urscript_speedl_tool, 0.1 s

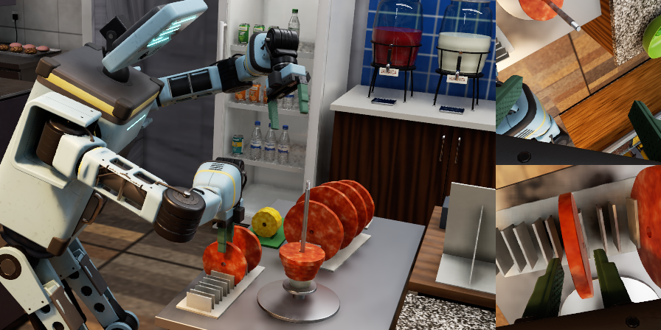R -22 742 1619, 0 100 0, 40 0 92, 32. L 123 380 1612, 11 82 -56, 53 -53 -67, 110. Base. Camera 869, 2 30 95, 100 -5 0

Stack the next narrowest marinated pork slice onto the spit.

speedl(in_tool([0.000, 0.002, 0.004, 0.00, 0.00, 0.00]), a=5) # right
rq_move(254) # right
speedl(in_tool([0.000, 0.000, 0.000, 0.00, 0.00, 0.00]), a=5) # left
rq_move(0) # left
set_base([0.000, 0.000, 0.00])
